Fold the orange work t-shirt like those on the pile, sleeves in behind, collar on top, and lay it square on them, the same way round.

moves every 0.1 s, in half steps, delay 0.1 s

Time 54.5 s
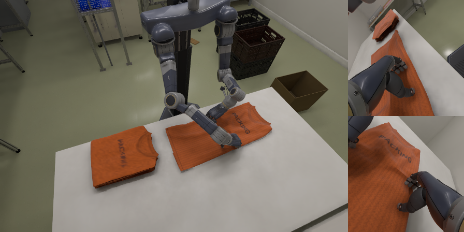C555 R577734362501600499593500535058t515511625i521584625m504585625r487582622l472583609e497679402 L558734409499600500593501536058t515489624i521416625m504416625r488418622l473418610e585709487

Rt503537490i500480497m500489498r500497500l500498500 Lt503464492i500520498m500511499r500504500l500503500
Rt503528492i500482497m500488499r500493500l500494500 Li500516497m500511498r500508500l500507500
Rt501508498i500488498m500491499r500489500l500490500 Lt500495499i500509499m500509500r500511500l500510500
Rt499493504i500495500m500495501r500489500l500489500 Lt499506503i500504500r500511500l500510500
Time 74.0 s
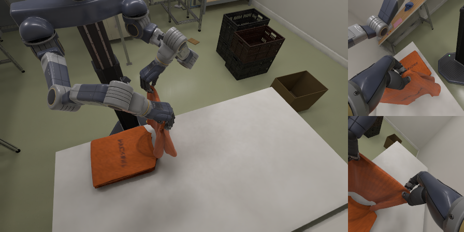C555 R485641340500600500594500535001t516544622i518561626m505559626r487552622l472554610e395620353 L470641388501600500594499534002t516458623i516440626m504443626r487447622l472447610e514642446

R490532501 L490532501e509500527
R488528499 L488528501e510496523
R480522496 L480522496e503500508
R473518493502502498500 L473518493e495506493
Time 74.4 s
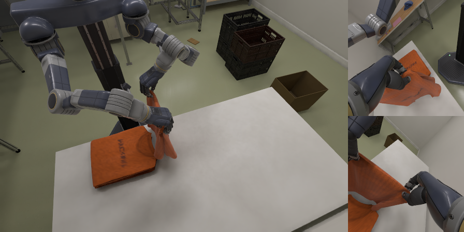C555 R483648340500600500594500535001t516544622i518561626m505559626r487552622l472554610e392625353 L468648388500600500594500534002t516458623i516440626m504443626r487447622l472447610e516642450

R469516491 L469516491e493508489
R469514491500500498500 L469516491
R469516493500500498500 L469516493500500498500
R471516493500500496500 L471516493
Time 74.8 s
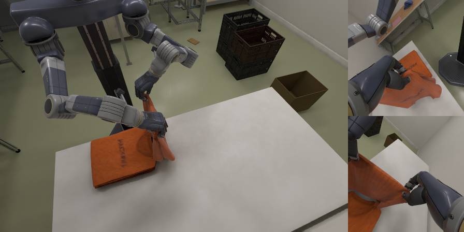C555 R477652338502600500594498534001t516544622i518561626m505559626r487552622l472554610e386630351 L462652386501600500594499534002t516458623i516440626m504443626r487447622l472447610e514644448

R471516491 L471516493
R469516491502500498500 L471516491500500498500
R469516491502500498500 L471516491
R471516493 L471516491
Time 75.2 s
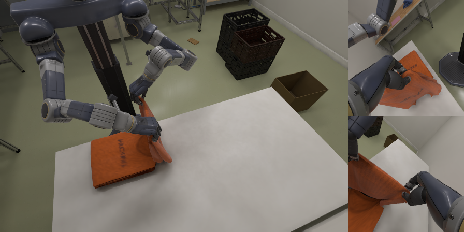C555 R471655336504600501594496534001t516544622i518561626m505559626r487552622l472554610e382634351 L457655384502600501594498534002t516458623i516440626m504443626r487447622l472447610e513645445

R471516493500500498500 L471516493
R471516493 L471516493500500498500
R471516491500500498500 L471516493
R471518491502500498500 L471516491
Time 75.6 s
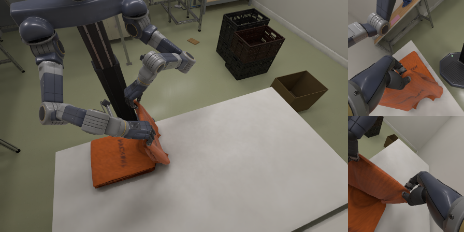C555 R465659333505600502594495534001t516544622i518561626m505559626r487552622l472554610e376639351 L451659381503600501594497534002t516458623i516440626m504443626r487447622l472447610e511646442

R471518493502500498500 L473518493
R473518493500500498500 L473520493500500498500
R475518493500500496500 L475520493
R473520493e476512501 L475518493500500498500
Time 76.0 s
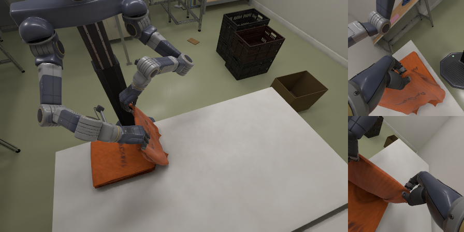C555 R459664331508600503594492534001t516544622i518561626m505559626r487552622l472554610e370644352 L444664379504600501594496534002t516458623i516440626m504443626r487447622l472447610e508648438

R473520493 L475518493
R473520493500500498500 L473520493
R475518493 L473520493500500498500
R475518493502500498500 L475520493
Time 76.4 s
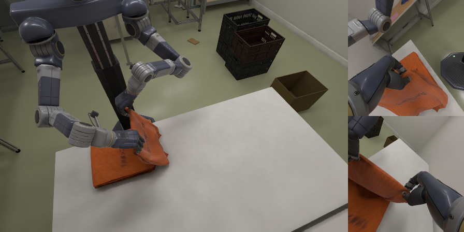C555 R454668329509600503594491534001t516544622i518561626m505559626r487552622l472554610e365647353 L439668377505600502594495534002t516458623i516440626m504443626r487447622l472447610e506650436

R475520491502500498500 L475520493
R475522491500500498500 L475520493500498498500
R473520493500500498500 L475520493
R473518493500500496500 L475520493
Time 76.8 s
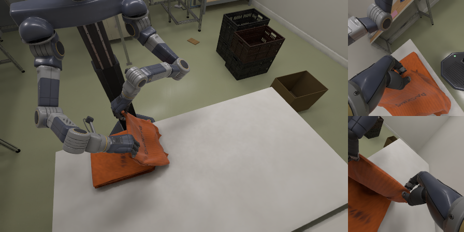C555 R448673327510599504593489534001t516544622i518561626m505559626r487552622l472554610e362650355 L434673375506600503594493534002t516458623i516440626m504443626r487447622l472447610e503651433

R475520493 L475520493500500498500
R475520493500500498500 L475520493
R475520493 L475518493
R475518493502500498500 L475518493
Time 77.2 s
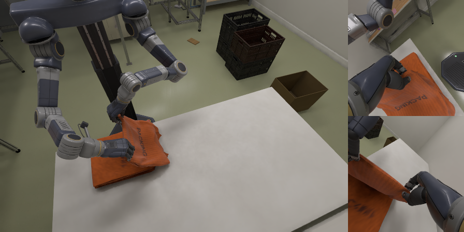C555 R442678325513599504593487534001t516544622i518561626m505559626r487552622l472554610e357654358 L427678373507600503594492534002t516458623i516440626m504443626r487447622l472447610e499652429

R475520493 L475520493500500498500
R475520493500500498500 L474520495
R475520493500500498500 L475520493500500498500
R475518493500500498500 L475520493
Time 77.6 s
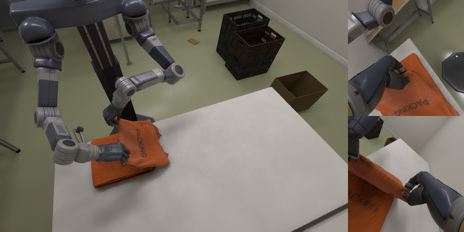C555 R437683323514599505593485534001t516544622i518561626m505559626r487552622l472554610e354657360 L422683371509600504594491534002t516458623i516440626m504443626r487447622l472447610e495653426

R476516495500500498500 L476518495
R480514496500500498500 L482514496498500498500
R486510496 L486510498
R492506499 L490506499500500500500
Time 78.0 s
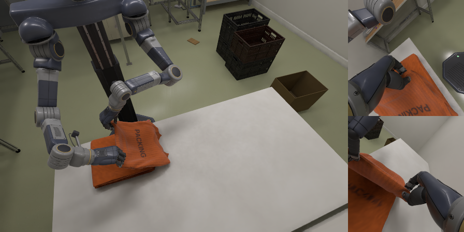C555 R432686321516599506593483534001t516544622i518561626m505559626r487552622l472554610e352659361 L418686369510599503593490534002t516458623i516440626m504443626r487447622l472447610e492654424

R496502502 L496504502
R498500502 L500500502
hold
hold
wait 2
